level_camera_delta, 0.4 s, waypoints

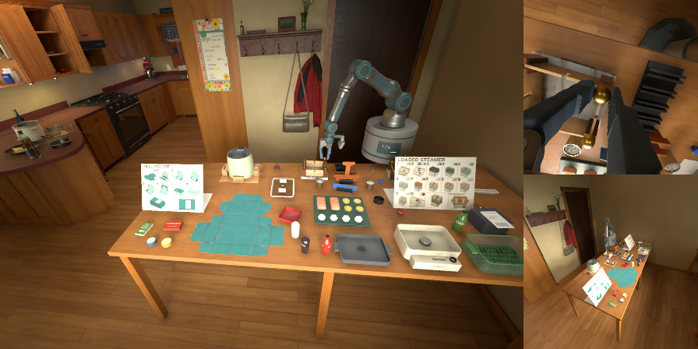R 431 846 1481, -1 100 1, 98 1 -19, 27. Base. Camera 1730, -4 55 84, 100 7 0

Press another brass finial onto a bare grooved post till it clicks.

R501500499500500500473 B500500500
